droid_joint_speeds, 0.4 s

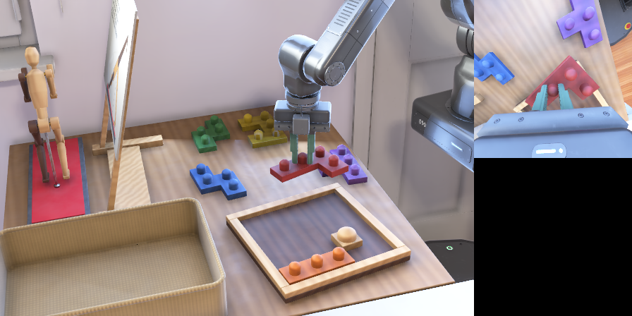R joints -10 44 92 0 45 -48, 544 18 110, 0 0 -100, -84 54 0, 21. Torso joints 460. Camera 1135 1130 863, -32 -80 -51, -92 39 -5

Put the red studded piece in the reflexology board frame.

[-0.19, -0.03, 0.05, -0.02, -0.02, 0.91, 1.00, 0.000]
